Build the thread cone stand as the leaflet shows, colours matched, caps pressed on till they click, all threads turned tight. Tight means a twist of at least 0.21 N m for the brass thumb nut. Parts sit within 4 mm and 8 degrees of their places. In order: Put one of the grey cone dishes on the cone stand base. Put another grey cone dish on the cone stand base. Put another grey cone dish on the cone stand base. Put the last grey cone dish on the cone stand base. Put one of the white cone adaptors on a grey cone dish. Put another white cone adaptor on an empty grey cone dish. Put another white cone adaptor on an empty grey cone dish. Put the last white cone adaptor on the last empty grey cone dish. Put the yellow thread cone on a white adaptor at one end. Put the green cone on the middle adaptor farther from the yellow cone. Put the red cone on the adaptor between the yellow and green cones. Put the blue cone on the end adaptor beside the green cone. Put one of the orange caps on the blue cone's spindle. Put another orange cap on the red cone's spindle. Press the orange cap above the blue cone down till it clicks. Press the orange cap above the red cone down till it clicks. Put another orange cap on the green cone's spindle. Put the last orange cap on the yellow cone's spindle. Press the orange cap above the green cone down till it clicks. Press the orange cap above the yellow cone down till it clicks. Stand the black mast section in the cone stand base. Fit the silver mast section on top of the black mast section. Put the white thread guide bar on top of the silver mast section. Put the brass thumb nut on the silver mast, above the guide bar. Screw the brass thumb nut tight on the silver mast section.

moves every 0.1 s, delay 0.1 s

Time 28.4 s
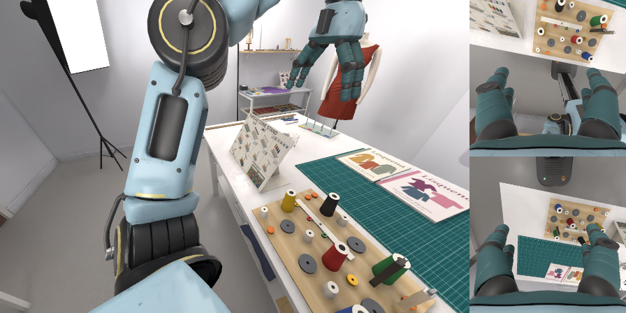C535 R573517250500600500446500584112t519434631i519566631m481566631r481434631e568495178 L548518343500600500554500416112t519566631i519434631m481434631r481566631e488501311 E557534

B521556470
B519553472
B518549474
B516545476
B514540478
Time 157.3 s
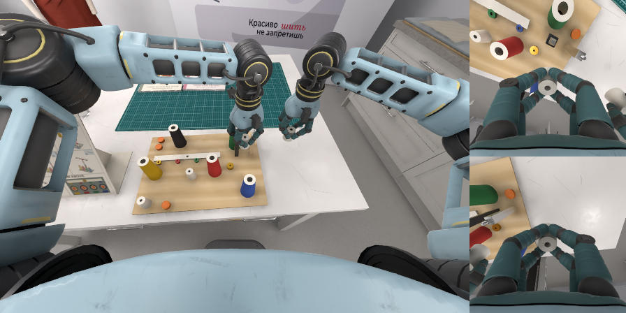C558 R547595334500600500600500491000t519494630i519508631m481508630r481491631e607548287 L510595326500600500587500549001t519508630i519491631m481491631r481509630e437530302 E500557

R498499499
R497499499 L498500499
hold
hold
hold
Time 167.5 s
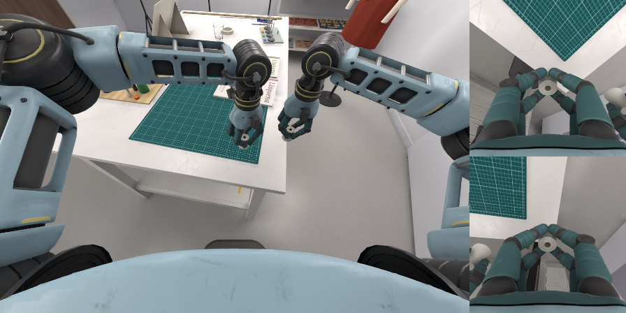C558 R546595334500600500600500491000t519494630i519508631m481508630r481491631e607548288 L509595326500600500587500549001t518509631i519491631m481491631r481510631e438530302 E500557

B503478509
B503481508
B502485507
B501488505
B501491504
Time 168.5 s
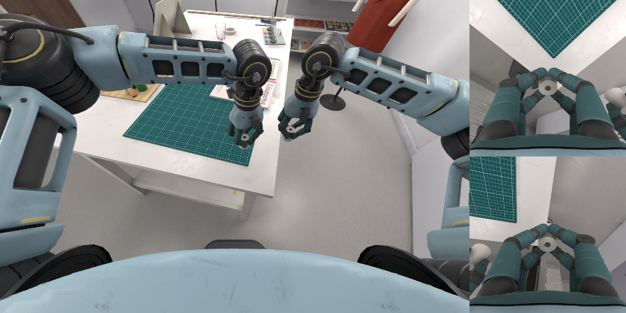C558 R546595334500600500600500491000t519494630i519508631m481508630r481491631e607548288 L509595326500600500587500549001t518509631i519491631m481491631r481510631e437530302 E500557

Lt500496498i500506498r500493497 B500476526
B500468534
B500461541
B501455548
B501450554
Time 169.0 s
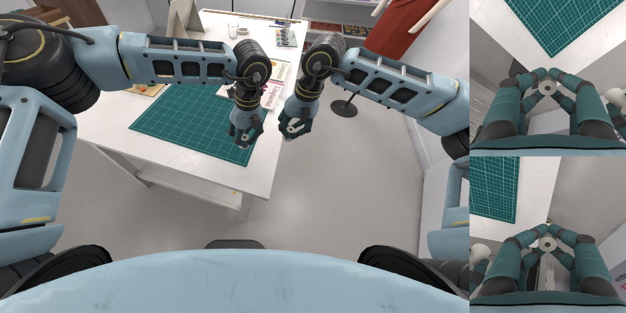C558 R547595334500600500600500491000t519494630i519508631m481508630r481491631e607548288 L510595326500600500587500549001t519509630i519491631m481491631r481509631e438530302 E500557

B501445559
B502441563
B502438566
B502436569
B502435570
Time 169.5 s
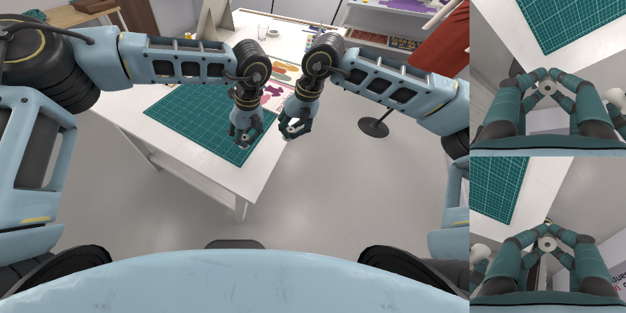C558 R546595334500600500600500491000t519494630i519508631m481508630r481491631e607548288 L510595327500600500587500549001t519509630i519491631m481491631r481509631e438530302 E500557

B503435570
B503436568
B502438566
B502441563
B501445560
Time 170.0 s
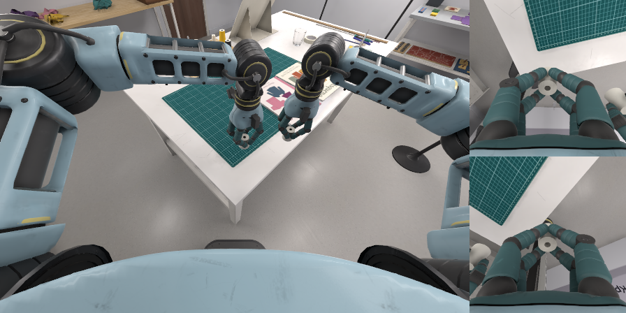C558 R546595334500600500600500491000t519494630i519508631m481508630r481491631e606548288 L509595327500600500587500549001t519509630i519491631m481491631r481509631e437530302 E500557

B501450554
B501456548
B501461542
B500468535
B500475527
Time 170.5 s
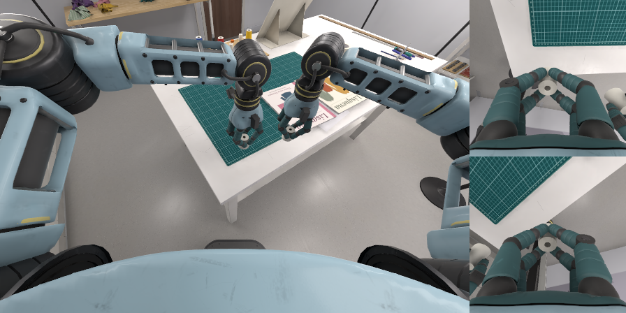C558 R546595334500600500600500491000t519494630i519508631m481508630r481491631e607548289 L509595326500600500587500549001t519509630i519491631m481491631r481509631e437530301 E500557

B500483518
B500491509
hold
B500498501
B501494501
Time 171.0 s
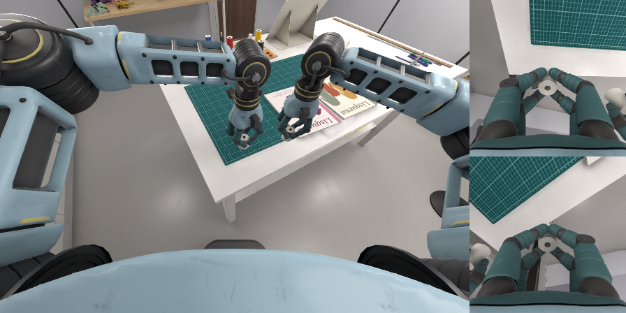C558 R546595334500600500600500491000t519494630i519508631m481508630r481491631e606548288 L509595326500600500587500549001t519509630i519491631m481491631r481509631e436530302 E500557

B503490502
B504487503
B505484504
B505481504
B506478504
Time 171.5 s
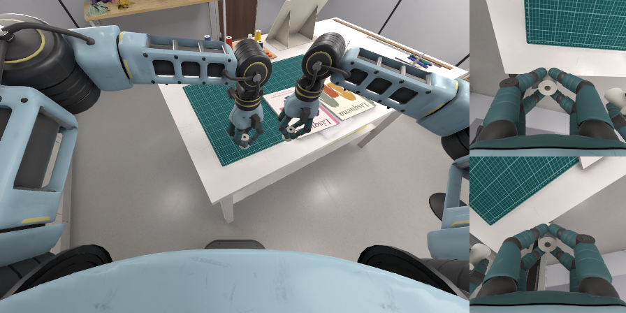C558 R546595334500600500600500491000t519494630i519508631m481508630r481491631e608548288 L509595326500600500587500549001t519509630i519491631m481491631r481509631e438530302 E500557

B507474505
B508471506
B509469507
B509466507
B510463507
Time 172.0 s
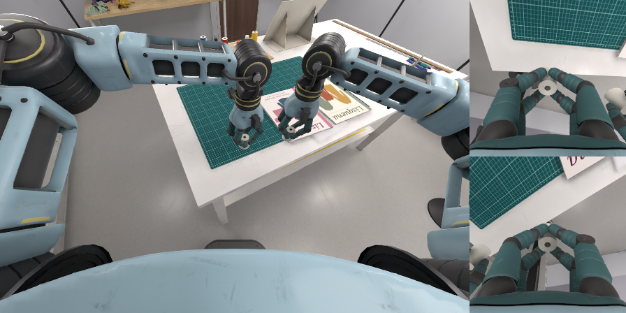C558 R546595334500600500600500491000t519494630i519508631m481508630r481491631e607548288 L509595326500600500587500549001t519509630i519491631m481491631r481509631e437530302 E500557

B511460508
B512458509
B513455510
B514453510
B514450510
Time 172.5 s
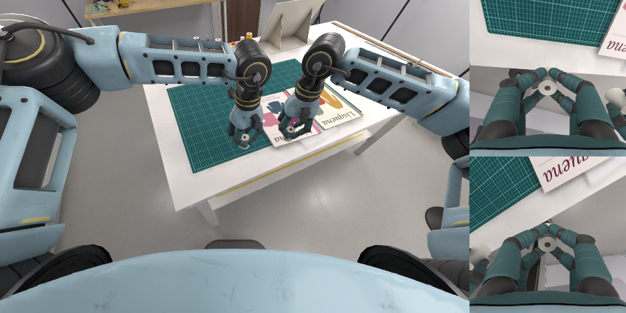C558 R546595334500600500600500491000t519494630i519508631m481508630r481491631e607548288 L510595326500600500587500549001t519509630i519491631m481491631r481509631e438530302 E500557

B514448510
Lt500497499i500507496 B515446511
B516444512
B517442512
B517440512
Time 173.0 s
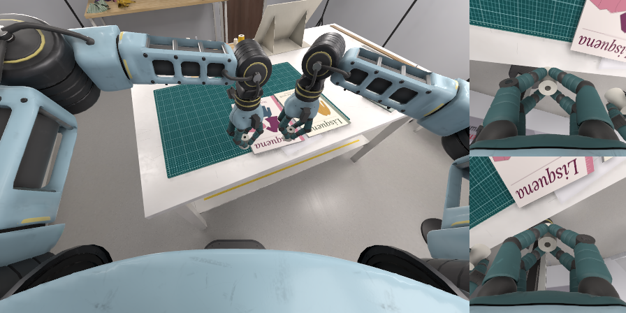C558 R546595334500600500600500491000t519494630i519508631m481508630r481491631e607548288 L510595326500600500587500549001t519509630i519491630m481491631r481509631e438530302 E500557

B518438513
B518437514
Li500506498 B518436514
B519435513
B519433513
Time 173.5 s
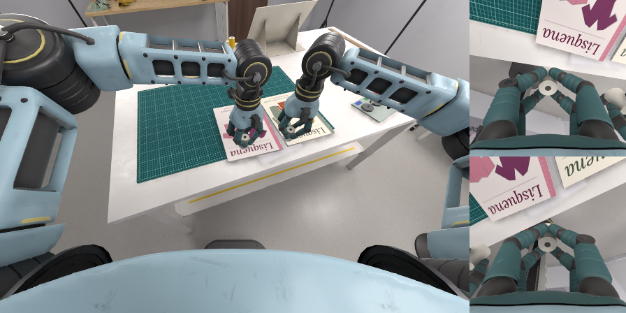C558 R546595334500600500600500491000t519494630i519508631m481508630r481491631e607548288 L509595326500600500587500549001t519509630i519491630m481491631r481509631e437530302 E500557

B519432514
B520431515
B520431515
B520430514
B520430514
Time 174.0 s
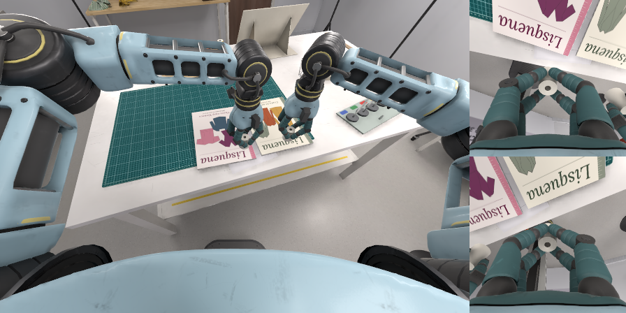C558 R546595334500600500600500491000t519494630i519508631m481508630r481491631e607548288 L509595326500600500587500549001t519509630i519491630m481491631r481509631e437530302 E500557

B521430514
B520430515
B520429515
B520429515
B520430514
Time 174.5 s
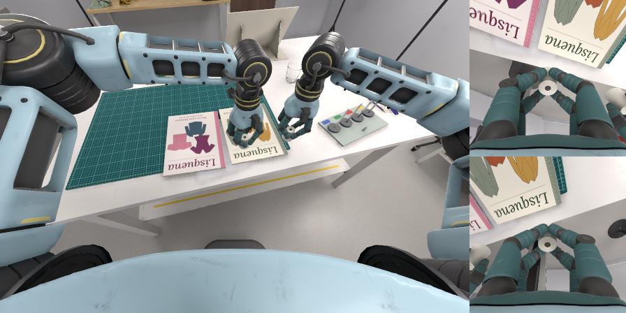C558 R546595334500600500600500491000t519494630i519508631m481508630r481491631e607548288 L509595326500600500587500549001t519509630i519491630m481491631r481509631e437530302 E500557

B520431514
B520432514
B520432514
B519433514
B519434514
